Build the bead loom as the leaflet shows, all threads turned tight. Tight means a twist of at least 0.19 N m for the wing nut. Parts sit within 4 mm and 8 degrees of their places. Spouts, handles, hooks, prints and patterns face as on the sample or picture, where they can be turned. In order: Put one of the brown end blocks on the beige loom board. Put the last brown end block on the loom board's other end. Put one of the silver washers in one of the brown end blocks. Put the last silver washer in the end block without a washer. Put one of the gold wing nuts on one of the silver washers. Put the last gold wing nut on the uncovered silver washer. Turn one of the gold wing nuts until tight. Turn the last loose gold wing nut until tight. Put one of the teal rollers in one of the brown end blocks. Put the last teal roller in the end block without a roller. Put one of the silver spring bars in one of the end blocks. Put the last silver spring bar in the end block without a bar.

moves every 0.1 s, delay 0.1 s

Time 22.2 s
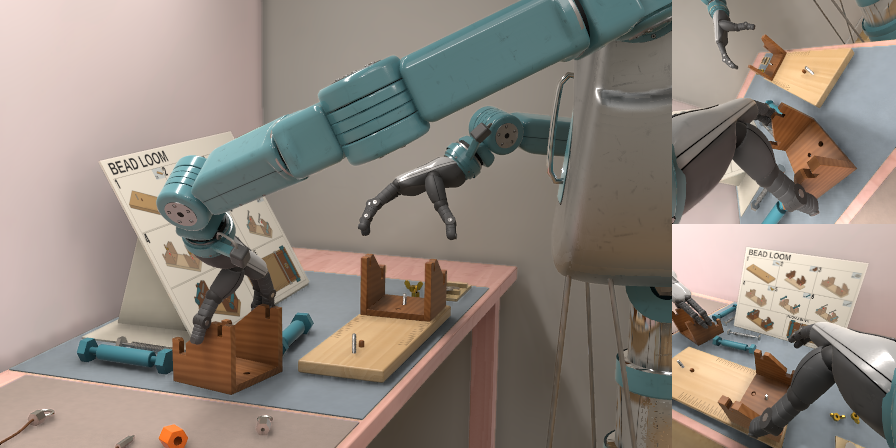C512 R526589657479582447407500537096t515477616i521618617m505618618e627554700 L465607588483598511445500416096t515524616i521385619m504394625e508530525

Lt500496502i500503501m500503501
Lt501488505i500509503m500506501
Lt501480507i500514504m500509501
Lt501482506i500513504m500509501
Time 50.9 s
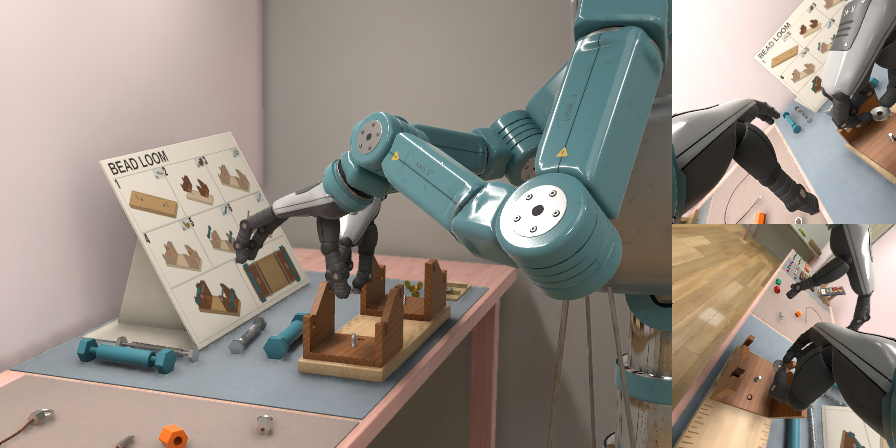C512 R503602599500600500446500416006t518533606i518563608m506544563e571558664 L485585573482598511584521450096t515524616i521383618m504382619e550557492

R500522500
R500512500
R500505500
hold
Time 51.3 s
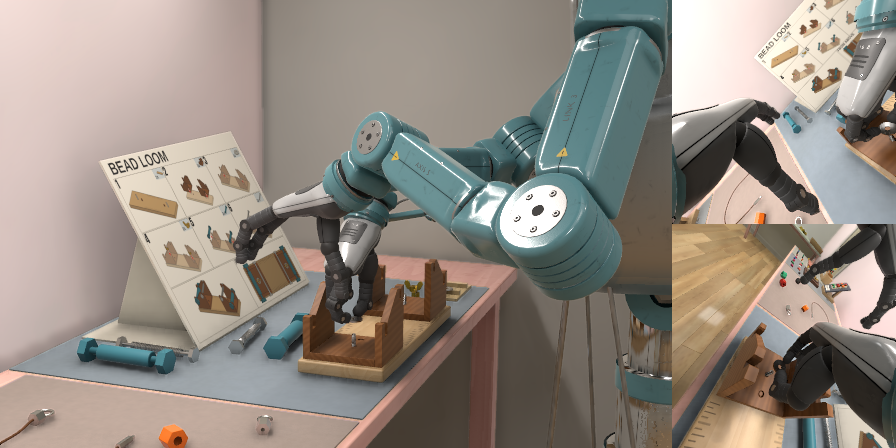C512 R503608598500600500446500416006t518533606i518563608m506544563e572559662 L485585573482598511584521450096t515524616i521383618m504382619e550557492

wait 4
R500504501
R499507502
R499509501
R500508500
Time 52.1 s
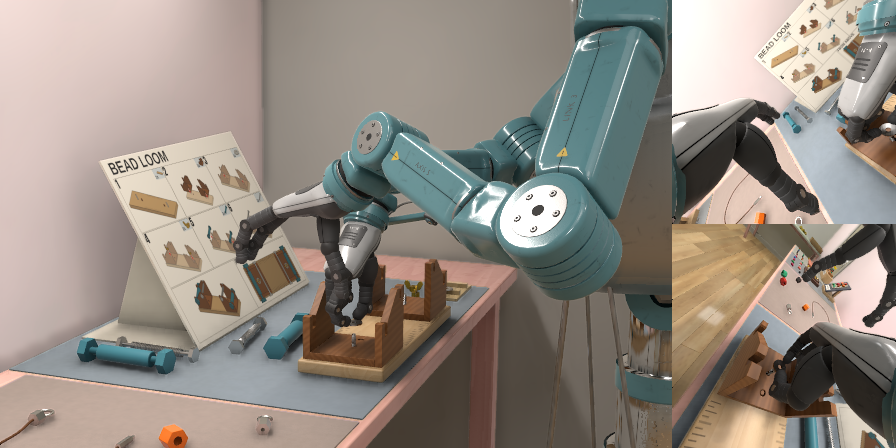C512 R503610599500600500446500416006t518533606i518563608m506544563e572559662 L485585572482598511584521450096t515524616i521383618m504382619e550557492

R500507500
R500506500
R500505500
R500504500
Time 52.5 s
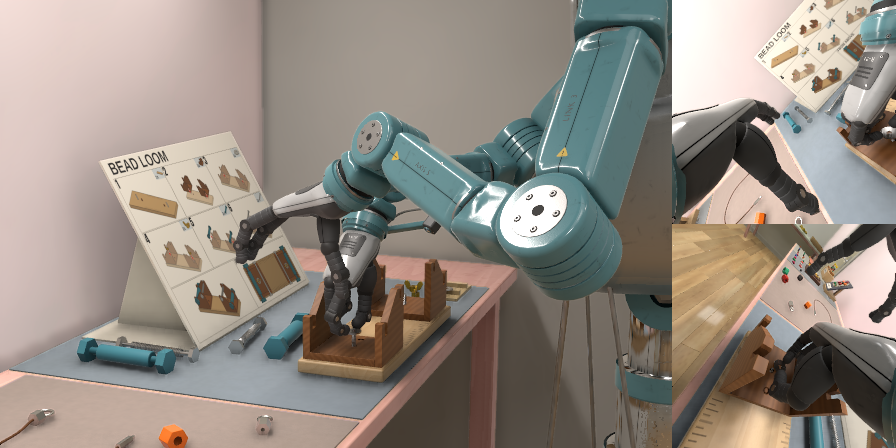C512 R503613599500600500446500416006t518533606i518563608m506544563e572560661 L485585573482598511584521450096t515524616i521383618m504382619e550557492

hold
R500501500
hold
hold
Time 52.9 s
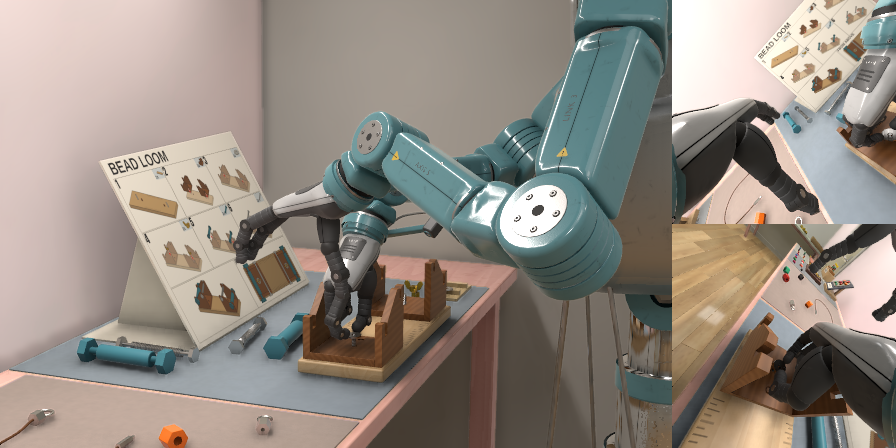C512 R503614599500600500446500416006t518533606i518563608m506544563e572560661 L485585573482598511584521450096t515524616i521383618m504382619e550557492

hold
R500503500
R500506500
R500507500
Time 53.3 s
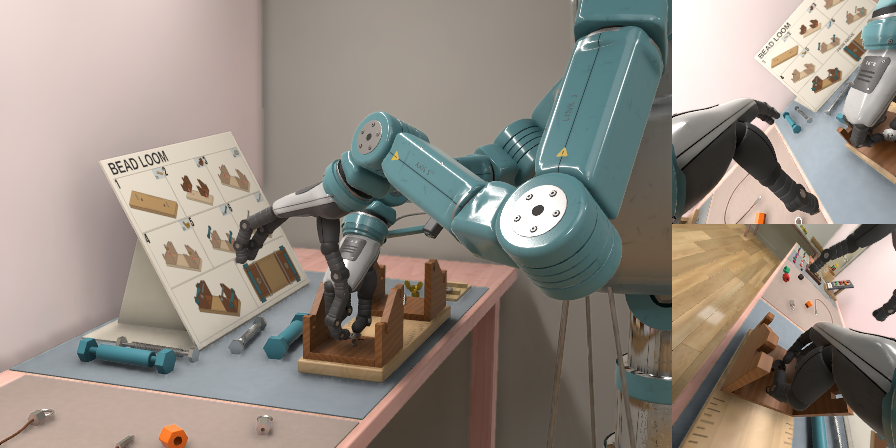C512 R503615599500600500446500416006t518533606i518563608m506544563e573560661 L485585573482598511584521450096t515524616i521383618m504382619e550557492

R500506500
hold
hold
hold
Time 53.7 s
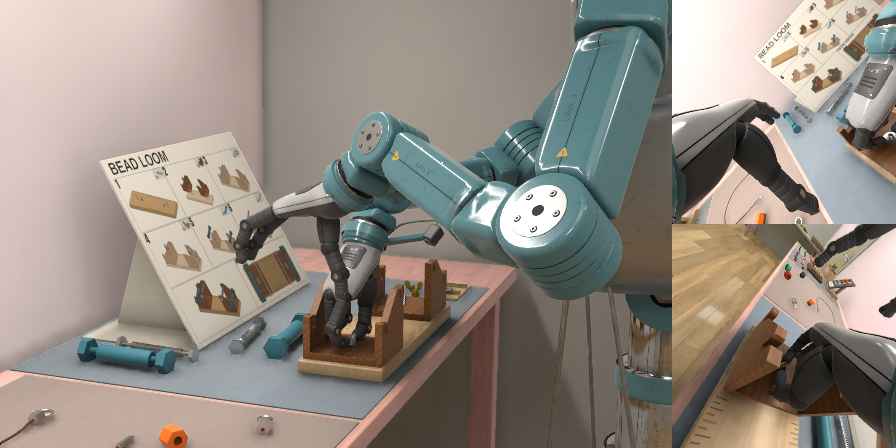C512 R503617599500600500446500416006t518533606i518563608m506544563e573560660 L485585572482598511584521450096t515524616i521383618m504382619e550557492

Rt501503499i501498499
Rt500501500i500499500
Rt500499500i500501500
Rt500498500i500502500
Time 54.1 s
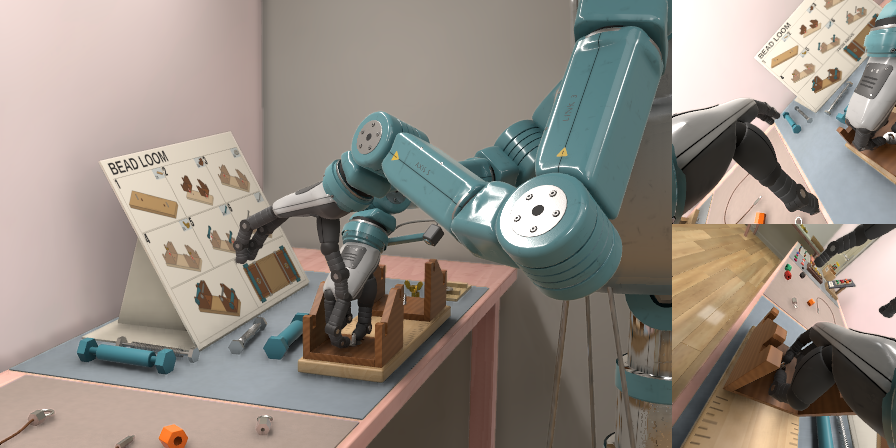C512 R503617599500600500446500416006t518533606i518563608m506544563e573560660 L485585573482598511584521450096t515524616i521383618m504382619e550557492

Rt500496501i500503500
Rt499493501i499506500m500499504
Rt499493501m500499507
Rm500498507
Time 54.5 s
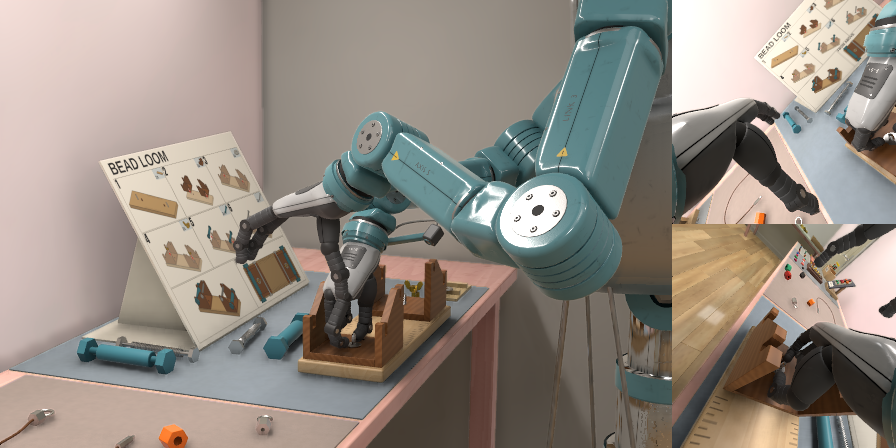C512 R503616599500600500446500416013t518528607i517567608m506544565e573560660 L485585573482598511584521450096t515524616i521383618m504382619e550557492

Rt500498499m500500506
Rm500500505
Rt500500499
hold
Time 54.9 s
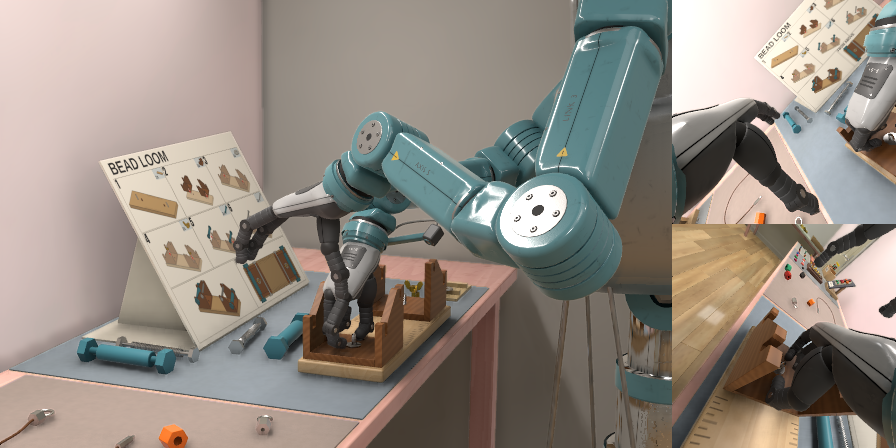C512 R503616599500600500446500416017t517525606i517569608m506543573e573560660 L485585573482598511584521450096t515524616i521383618m504382619e550557492

hold
R500494500
R500486500
R500476500
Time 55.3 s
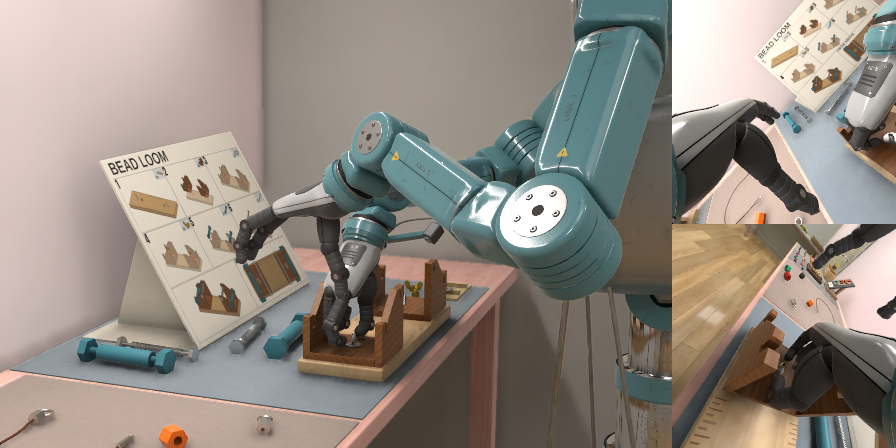C512 R503614599500600500446500416017t517525606i517569608m506543574e572560661 L485585573482598511584521450096t515524616i521383618m504382619e550557492

R500467500
R500458502
R502454505500499499500
R506459513500497499500
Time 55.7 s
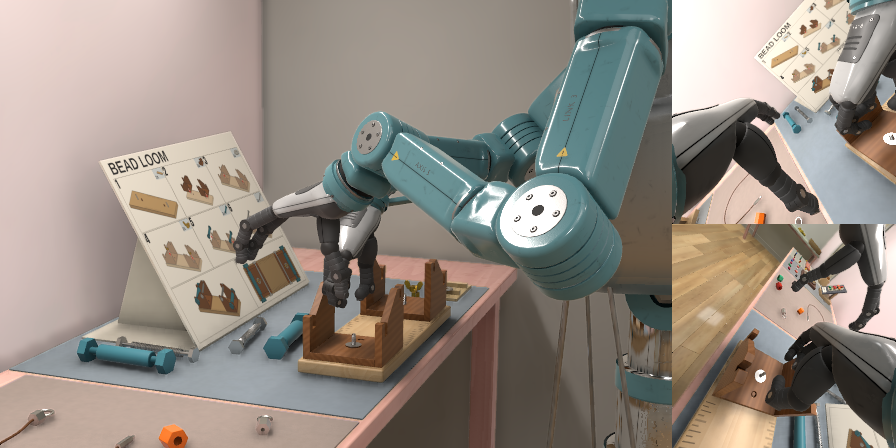C512 R503598600500600500446500416017t517525606i517569608m506543574e570557665 L485585572482598511584521450096t515524616i521383618m504382619e550557492

R509469523500495500500
R514482535500493500500
R518491544500491499500
R521497549500489499500
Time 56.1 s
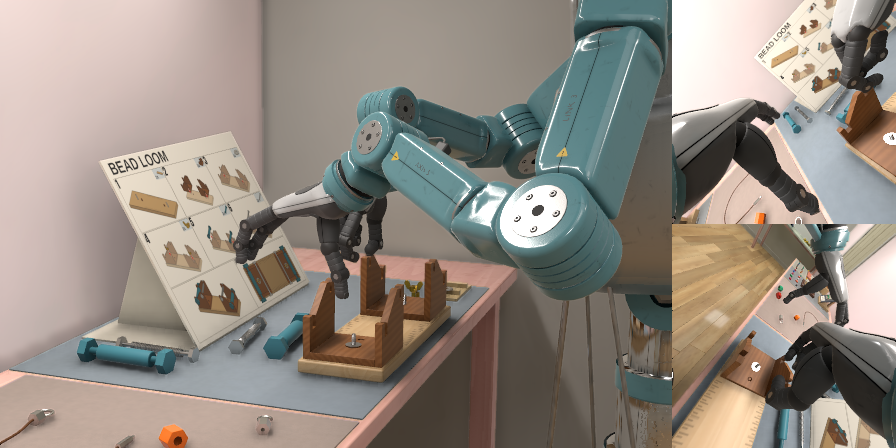C512 R509589613500600500454500411017t517525606i517569608m506543574e573555677 L485585572482598511584521450096t515524616i521383618m504382619e550557492

R521500551500489500500
R522501552500489500500
R522501552500489499500
R522500552500489499500
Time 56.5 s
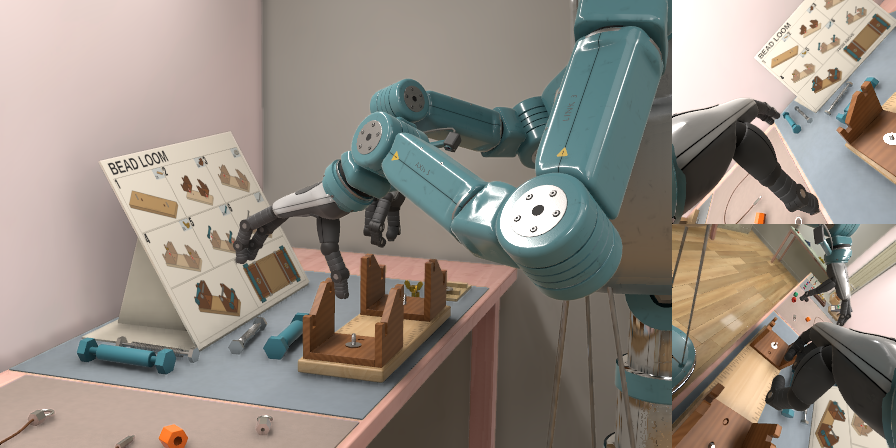C512 R518588634499600500469500405017t517525606i517569608m506543574e584553693 L485585573482598511584521450096t515524616i521383618m504382619e550557492

R521500551501489499500
R521500551501488500500
R521501550500488500500
R520501547500488499500
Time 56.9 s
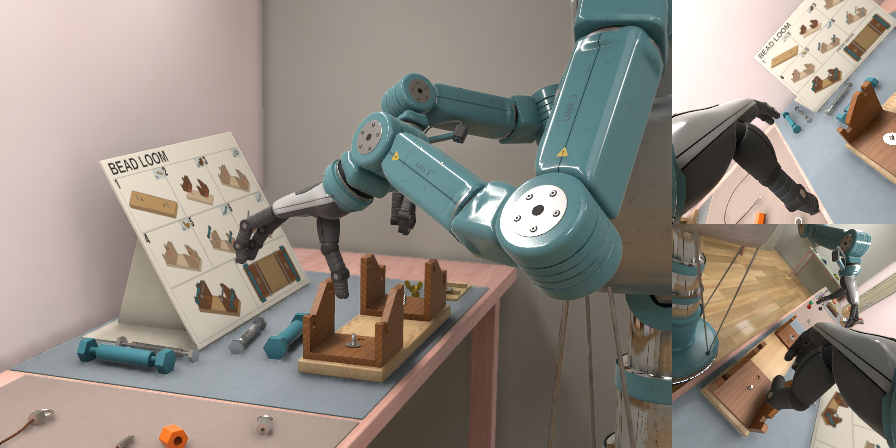C512 R527588655499600500485500401017t517525606i517569608m506543574e594548704 L485585572482598511584521450096t515524616i521383618m504382619e550557492

R519500544500487499500
R517500540501486499500
R516500536501485500500
R515500532500484500500
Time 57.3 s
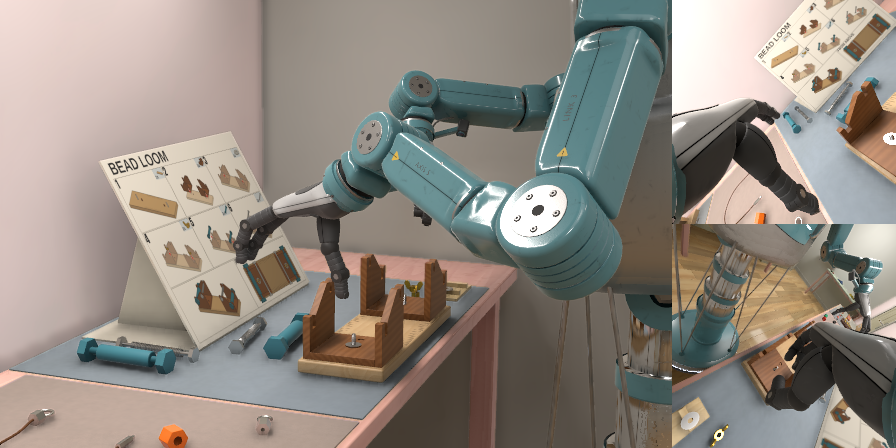C512 R535588672499600500505500400017t517525606i517569608m506543574e599543709 L485585572482598511584521450096t515524616i521383618m504382619e550557492

R514500529500483499500
R513500526500482499500
R512501523501481500500
R511504520501482500500
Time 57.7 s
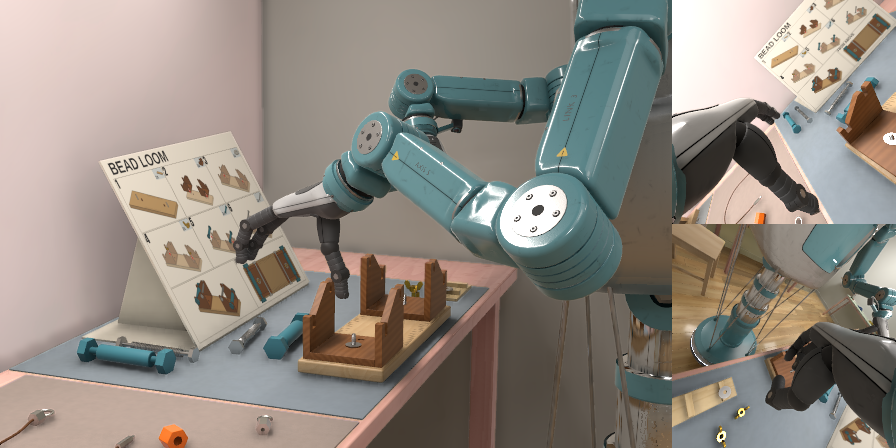C512 R541589683500600500530500405017t517525606i517569608m506543574e599540711 L485585573482598511584521450096t515524616i521383618m504382619e550557492

R509508518500484500500
R507514513500488500500
R505520509501492500500
R503526505501495500500
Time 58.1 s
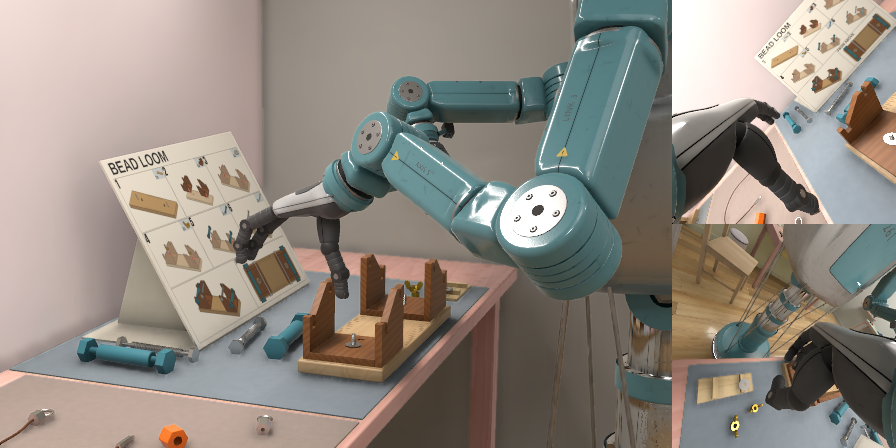C512 R544594689499600500547500412017t517525606i517569608m506543574e598540711 L485585573482598511584521450096t515524616i521383618m504382619e550557492

R501530503
R501534501500499500500
R500535500
R500530499
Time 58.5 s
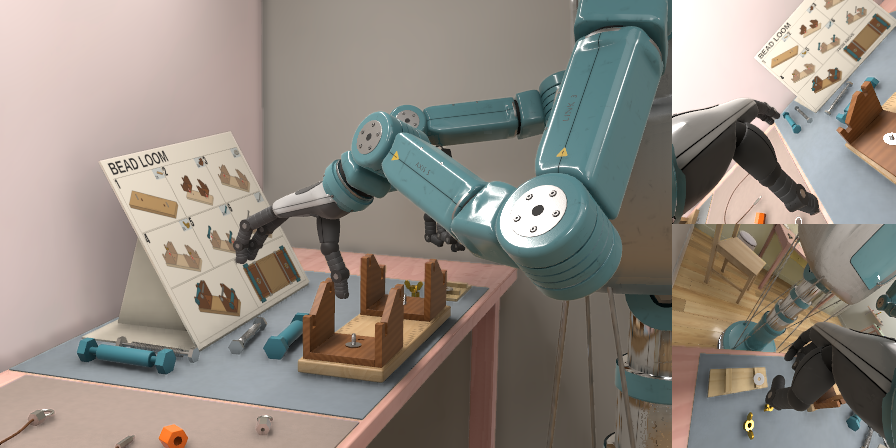C512 R544607690500600500549500413017t517525606i517569608m506543574e597544708 L485585573482598511584521450096t515524616i521383618m504382619e550557492

R500523500
R500512500
hold
R500500500
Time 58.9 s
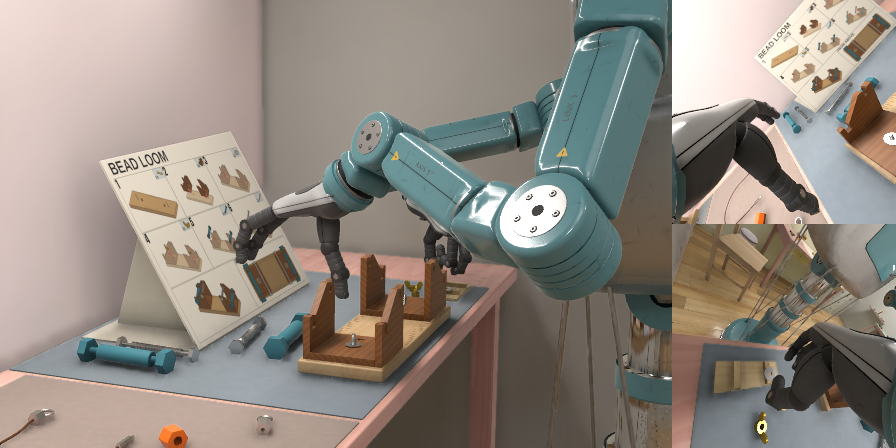C512 R544614690499600500549500413017t517525606i517569608m506543574e596546706 L485585573482598511584521450096t515524616i521383618m504382619e550557492

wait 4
R500506500
R500511500
R500514499500499499500
R500514499
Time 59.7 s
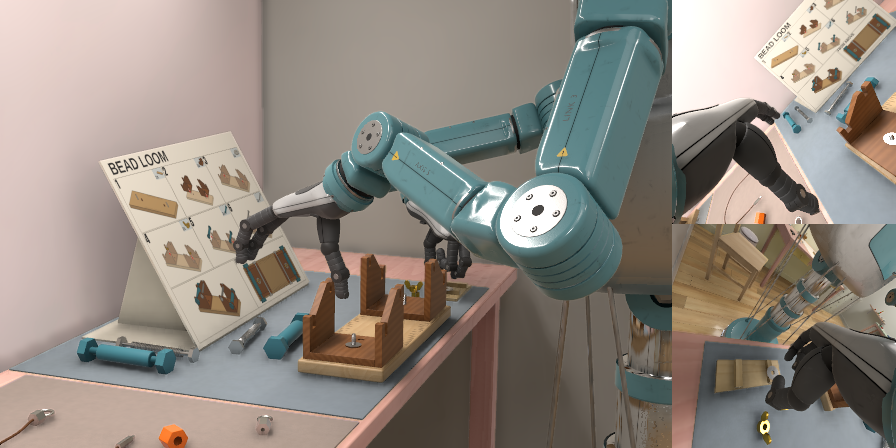C512 R544616690500600500549500413017t517525606i517569608m506543574e595548704 L485585573482598511584521450096t515524616i521383618m504382619e550557492

R500512500
R500509500
hold
hold
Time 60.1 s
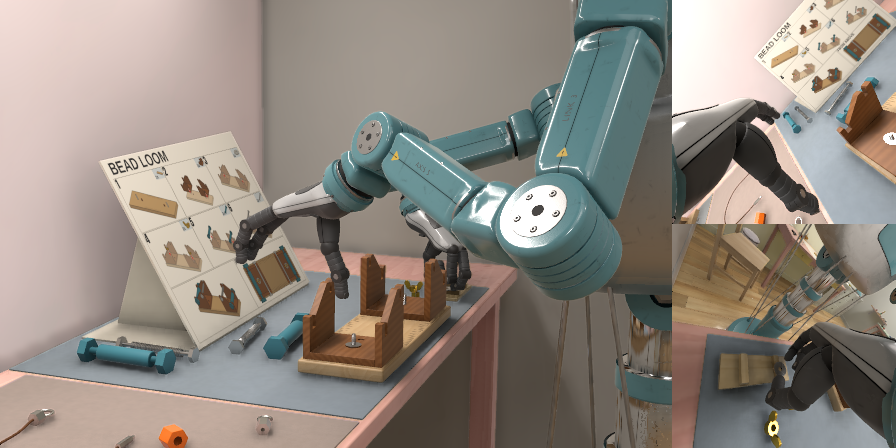C512 R544621690500600500550500413017t517525606i517569608m506543574e593549703 L485585573482598511584521450096t515524616i521383618m504382619e550557492

R500500500
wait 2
Rt500505500i500495500
hold
Ri501495500
Ri501495500
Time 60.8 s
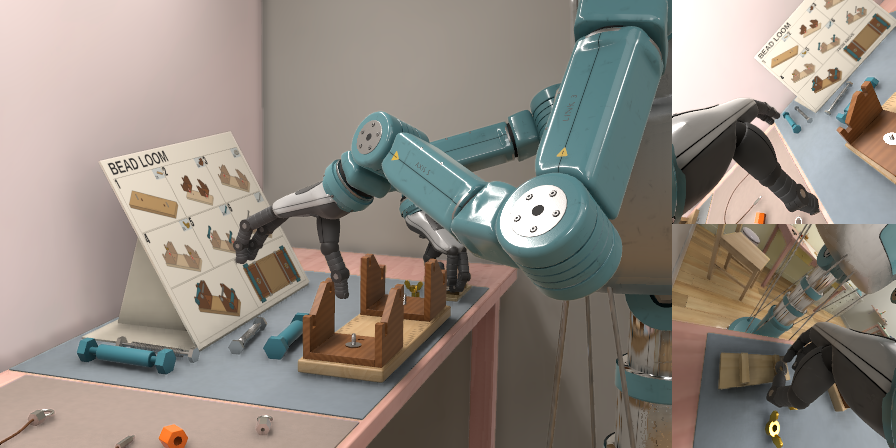C512 R544621690500600500550500413010t517529606i517565608m506543574e593549703 L485585573482598511584521450096t515524616i521383618m504382619e550557492

Ri500495500
Rt500501500i500495500
Rt500503500i500495500
Rt500499500i500499500
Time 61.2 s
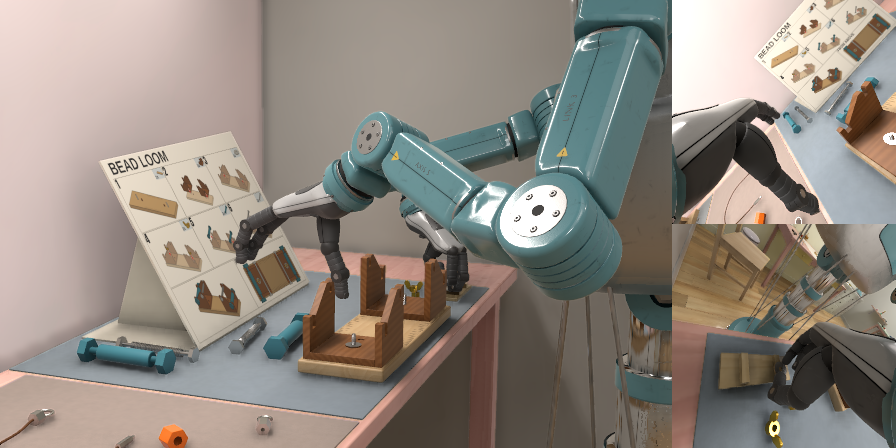C512 R544621690500600500550500413007t517530607i518561608m506543574e593549703 L485585573482598511584521450096t515524616i521383618m504382619e550557492

Rt500502499i500498498m500500499
Rt501504498i501496497m500500497
hold
Rt500505498i501494498m500500497
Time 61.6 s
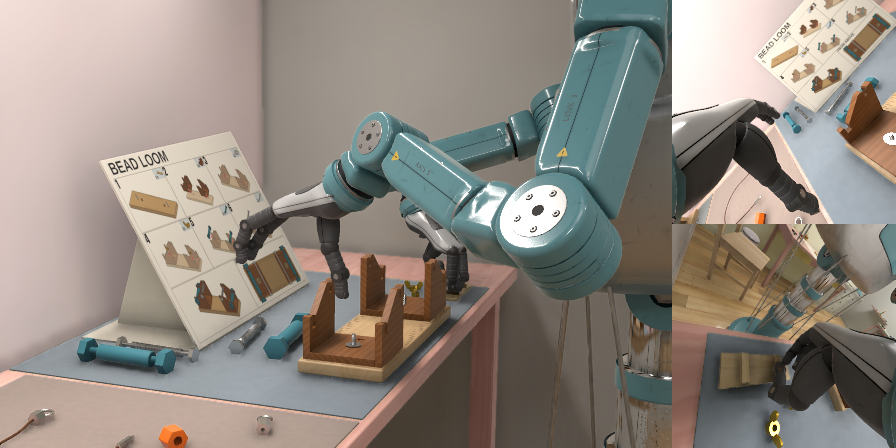C512 R544621690500600500550500413006t518531607i518561608m506543572e593549703 L485585573482598511584521450096t515524616i521383618m504382619e550557492

Rm500500497
Rm500500497
Rm500500497
R500500500
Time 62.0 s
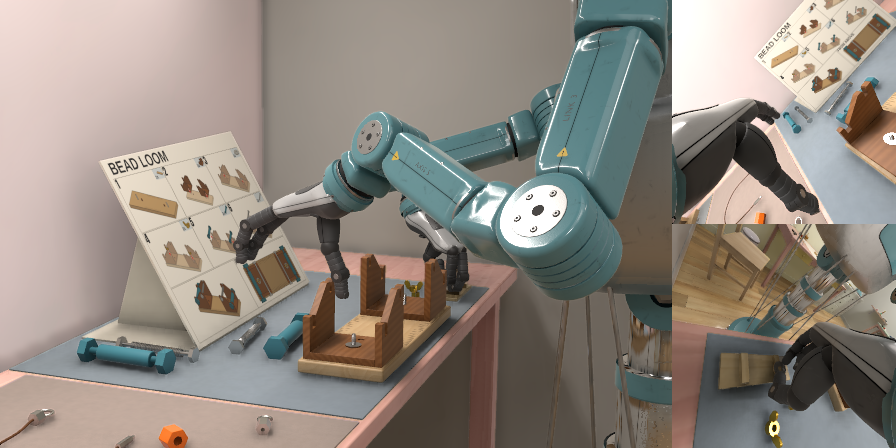C512 R544621690500600500550500413006t518531607i518561609m506543568e593549703 L485585572482598511584521450096t515524616i521383618m504382619e550557492

R500495500m500500497
R500488500
R500478500
R499472498500501500500m500501498
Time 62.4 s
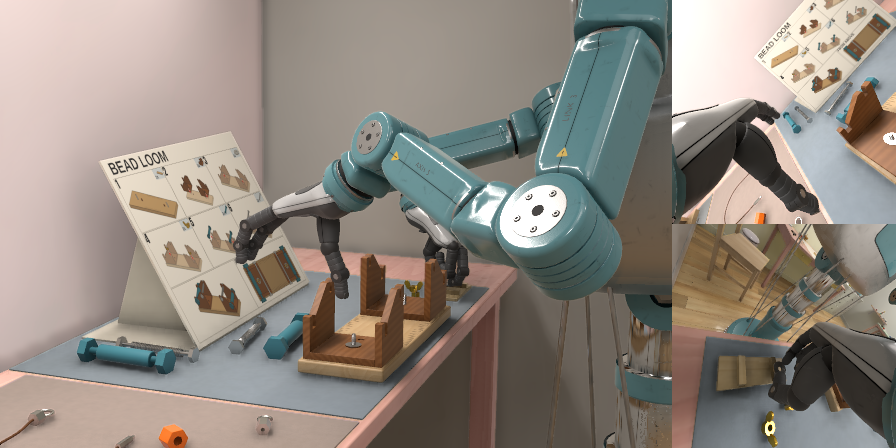C512 R544616690500600500550500413006t517531607i518561609m506543565e595547704 L485585573482598511584521450096t515524616i521383618m504382619e550557492

R495468491500503500500e505490510
R490469481500507500500e501492506
R484475469500511500500m500501498
R479482459499514500500
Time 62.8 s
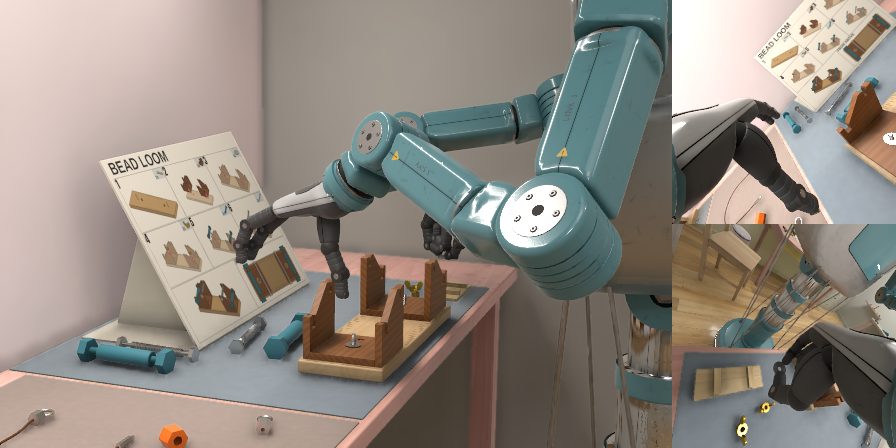C512 R540604682500600501542501409007t517531607i518561609m506544564e595545707 L485585573482598511584521450096t515524616i521383618m504382619e550556492

R477486455499515500500
R476486454500516500500
R476486455500516500500
R477487456499516500500
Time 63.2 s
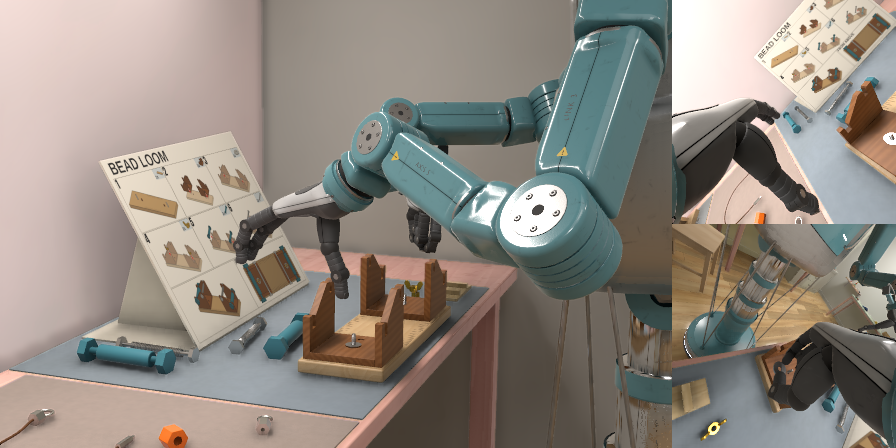C512 R531598664500600501521501402007t517531607i518561609m506545562e590548701 L485585573482598511584521450096t515524616i521383618m504382619e550556492

R481495464499513501500
R486505473500509501500
R493517485500505500500
R497525493500503500500
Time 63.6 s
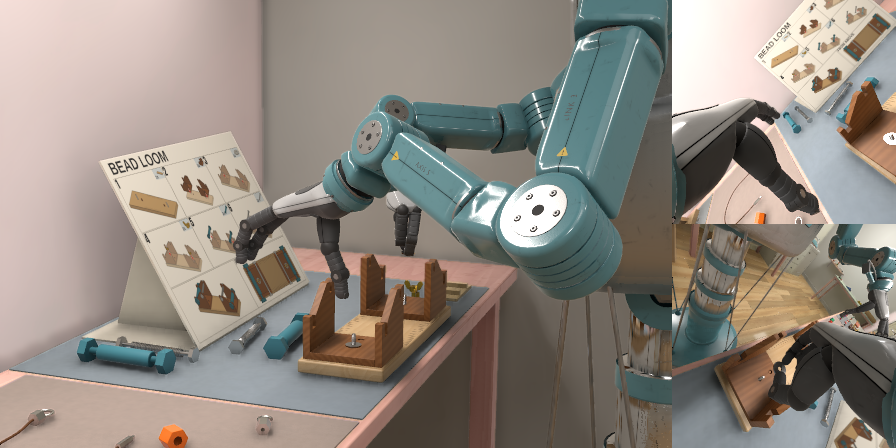C512 R524599652500600500507500400007t517531607i518561609m506545562e586551696 L485585572482598511584521450096t515524616i521383618m504382619e550556492

R500526498
R500521500
R500512500
hold
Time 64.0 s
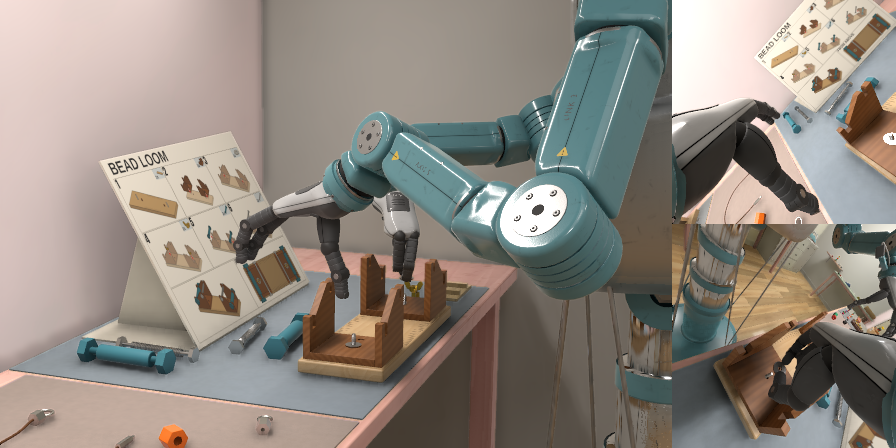C512 R524608651500600500505500400007t517531607i518561609m506545562e587554694 L485585573482598511584521450096t515524616i521383618m504382619e550556492

R500500500
hold
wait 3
R499504500
R498508500
